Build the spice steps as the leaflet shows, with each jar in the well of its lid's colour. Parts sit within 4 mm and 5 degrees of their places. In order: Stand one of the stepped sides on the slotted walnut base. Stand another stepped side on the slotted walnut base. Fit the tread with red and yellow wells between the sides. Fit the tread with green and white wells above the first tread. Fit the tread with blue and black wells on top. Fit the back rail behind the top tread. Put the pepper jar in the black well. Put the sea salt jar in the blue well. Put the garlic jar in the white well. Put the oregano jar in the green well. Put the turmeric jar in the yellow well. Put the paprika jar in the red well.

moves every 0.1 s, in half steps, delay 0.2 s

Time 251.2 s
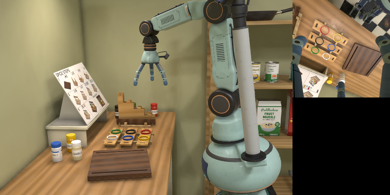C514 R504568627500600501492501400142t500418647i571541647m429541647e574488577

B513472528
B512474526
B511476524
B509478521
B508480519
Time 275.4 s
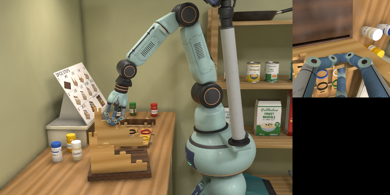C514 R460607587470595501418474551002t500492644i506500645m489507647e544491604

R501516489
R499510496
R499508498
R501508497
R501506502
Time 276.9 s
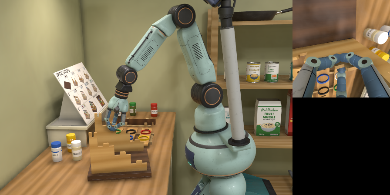C514 R460612585470595502418473551002t500492644i506500645m489507647e540492603

R509508501
R500506500499500498500
R494508500500500494500
R491508499502500493500
R491510499500500494500
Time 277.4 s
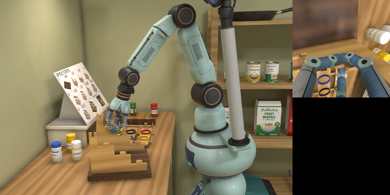C514 R461614586469595501419473552002t500492644i506500645m489507647e540492603

R492510496500500494500
R493506498
R496504499
hold
hold
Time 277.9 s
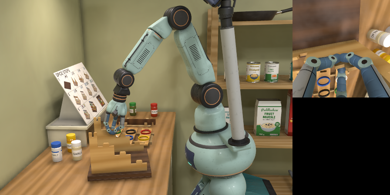C514 R459616585474597502417477551002t500492644i506500645m489507647e535494601

R498504501t500511494i485493490m517490490
Rt500499500i499500500m501500500
Rt500498500i502501500m498501500
R500504500t500496500i503502500m497502500
R500502500t500490500i511507500m492504499
Rt500488501i515511501m488506499
Rt500490501m493503499
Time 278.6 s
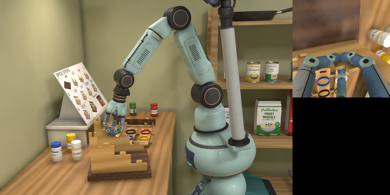C514 R459617585474597502417477551010t500488645i509502645m486509647e535494601

Rt500494501i507506501m497501500
Ri502503501
hold
hold
hold
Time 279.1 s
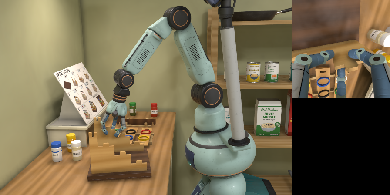C514 R459617585474597502417477551035t500475646i522513646m477513646e535494601

hold
hold
hold
hold
R500476500500502500500t500487500i510506500m490506500
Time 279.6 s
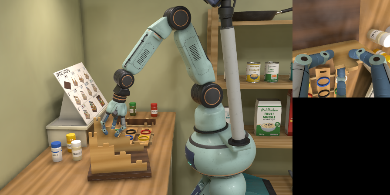C514 R459617585474597502417477551035t500475646i522513647m478513646e535494601

R500450500497506499500t500475500i521512500m479512500
R502428499495520497500t500474500i523513500m478513500
R500416500491536497500t500484500
R500422500488548495500
R503442501487554493500
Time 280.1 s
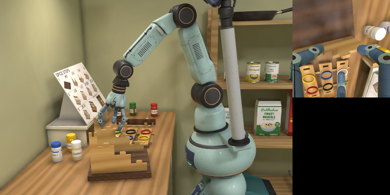C514 R459605585475597502423479561082t500450647i542524647m458524647e541492603

R503464503487556493500
R507484508487558493500
R514500517487558493500
R521510527489558493500
R530518537490558495500
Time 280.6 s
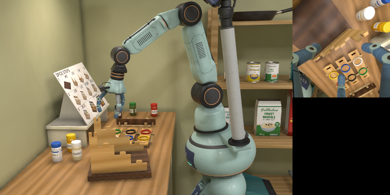C514 R461593587481598501464492593091t500446647i547527647m454527646e547490605

R538522547492558494500
R543526558492556494500
R547532563492556494500
R546532561494558494500
R546532561495558491500
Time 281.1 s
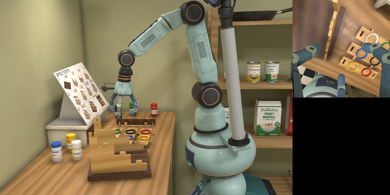C514 R471599599487599500518502598091t500446647i547527647m454527646e551489607

R543532556496558493500
R537532551496558493500
R534534548498558492500
R532538549498558492500
R532542549498558492500
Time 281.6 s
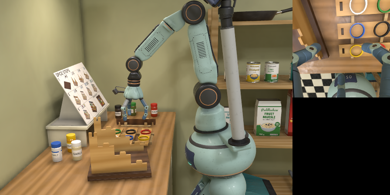C514 R483608615494600500569504573091t500446647i547527647m454527646e553489608

R532546549500556494500
R532550549500558494500
R532552549500558494500
R530550547502554493500
R528548544502548493500
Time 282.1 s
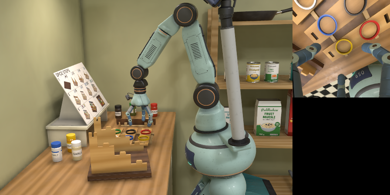C514 R492621628500600499597500525091t500446647i547527647m454527646e546490610

R521538533503536495500
R515526522503524497500
R508512512501514497500
hold
R500500500
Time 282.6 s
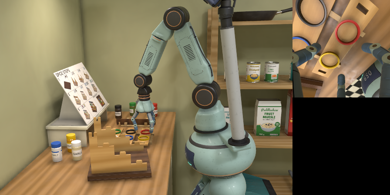C514 R498631637504600499599496490091t500446647i547527647m454527646e536494616

hold
R500502500
R501516497
R503532497
R504538499
R500538500t500505500i496498500m504497500
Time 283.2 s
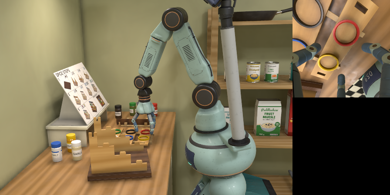C514 R499634637505600499599495488091t500446647i547527647m454527646e534495617

R500530500
R500522500t500505500i496498500m504497500
R500512500t500505500i496498500m504498500
Rt500505500i496498500m504498500
Rt500499500i496497500m501500500
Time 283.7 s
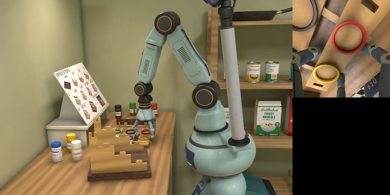C514 R499642637505600499599495488082t500451647i543525647m458524647e526499620

Ri496497500m499500500
Ri496497500
Ri500499500
Rt500505499i497498499m505497499
Rt500508499i494496498m508495499
hold
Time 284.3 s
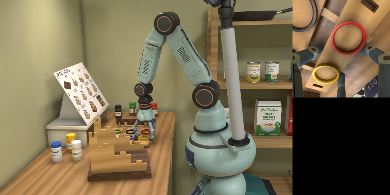C514 R499642637505600499599495488079t500451647i539523647m459524647e525499620

Rt500508499i494495499
Ri496495500m503495500
Ri497494500
Rt500507500i498494500
hold
R500496500
R500482500502498499500i498494499m501494499
R500466500500496500500
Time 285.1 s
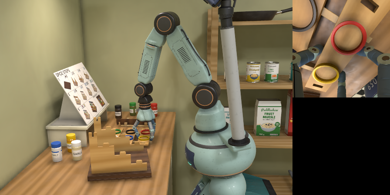C514 R499642637505600499599495488072t500452647i535522646m464522646e525499620

R501458497499484503500
R502456493499468503500
R501452483498456501500t500508499i500495500m501495500
R500448475498448501500
R502448466498446501500
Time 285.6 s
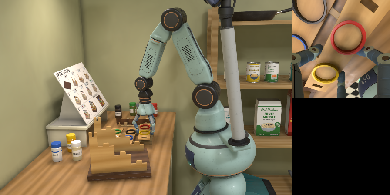C514 R499633637504600500600496502072t500451647i535521646m464521646e534494616

R502450460498446501500
R501450456499446503500
R501452451499446503500
R500456448498446501500
R500458448496446501500
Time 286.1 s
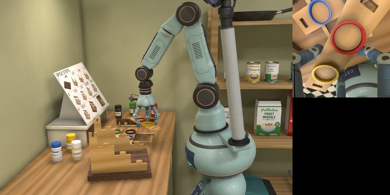C514 R499619627502600501586498550072t500451647i535521647m464521647e551489609

R500460446496446501500
R500464446498446501500
R498468446498448501500
R496470449498448501500
R496474449499446503500
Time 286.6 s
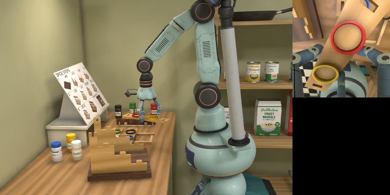C514 R499609614501600501554499584072t500451647i535521647m464521647e564487607

R495480449499446503500
R492484448498446501500
R491488450498446501500
R489492451499446503500
R486494450501446502500
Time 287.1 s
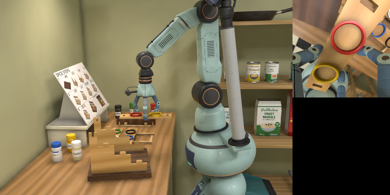C514 R498601598499600501500499600072t500451647i535521647m464521647e568487610

R486498450501446502500
R484502448500446500500
R482506449500446500500
R481510452501446502500
R481516453501446502500
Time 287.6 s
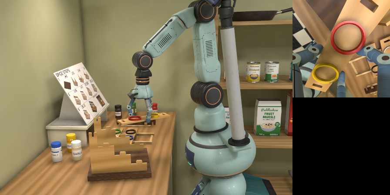C514 R494600584498600501449498586072t500451647i535521647m464521647e562488610

R482520455501446502500
R485526459501448502500
R486532462501448502500
R485542467501446502500
R487550473501446502500
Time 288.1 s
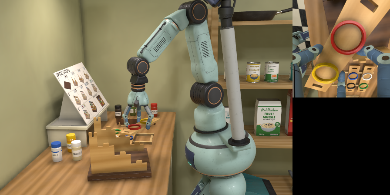C514 R489605571496600501413496550072t500451647i535521647m464521647e551489605

R492558482501450502500
R494560487501454502500
R498554494503466501500
R499540498500480500500
R500522500500492500500
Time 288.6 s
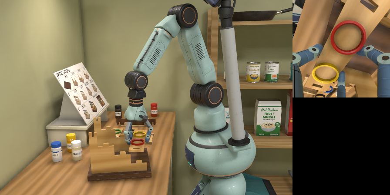C514 R486620564495600500400494502072t500451647i535521647m464521647e539493597

hold
hold
hold
R495504497
R492510496497500499500
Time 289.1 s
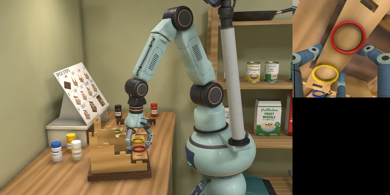C514 R486625564494600501400494493072t500451647i535521647m464521647e535495594

R493510498
R498508501
R500508500
R500508500
R500508500
